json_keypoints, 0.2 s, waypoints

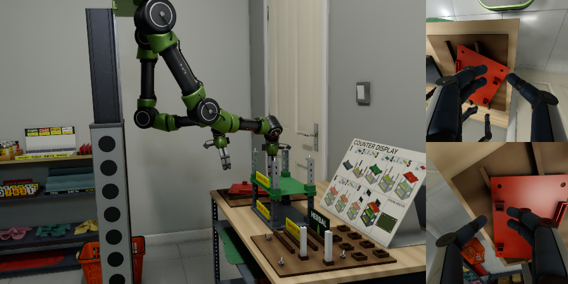R 594 27 91, 2 7 -100, -34 -94 -7, 31, tips 0 -25 145, 12 24 146, -12 24 147. L 393 102 117, 14 -25 -96, 12 96 -24, 32, tips 0 25 145, 12 -24 146, -12 -24 146. Base. Camera 17 -1551 474, 19 97 -14, 98 -19 -3
{"right": {"points": [590.9, 18.7, 211.1, 602.3, 51.2, 93.4, 585.1, 2.9, 89.6], "thumb": [0.0, -24.8, 145.3], "index": [11.5, 23.6, 146.2], "middle": [-11.5, 23.7, 146.7]}, "left": {"points": [376.1, 132.7, 232.1, 396.1, 127.4, 111.1, 389.7, 77.5, 123.3], "thumb": [0.0, 25.2, 145.5], "index": [11.5, -23.6, 146.5], "middle": [-11.5, -23.8, 146.4]}, "base": [0.0, 0.0, 0.000]}

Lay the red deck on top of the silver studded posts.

{"right": {"points": [594.4, 15.4, 192.3, 607.2, 49.0, 74.9, 587.9, 0.6, 70.5], "thumb": [0.0, -25.3, 145.4], "index": [11.5, 24.1, 146.2], "middle": [-11.5, 24.2, 146.4]}, "left": {"points": [439.1, 96.2, 218.9, 464.3, 107.0, 99.2, 447.7, 57.4, 102.7], "thumb": [0.0, 25.4, 145.5], "index": [11.5, -23.5, 146.2]}, "base": [0.1, 0.0, 0.000]}
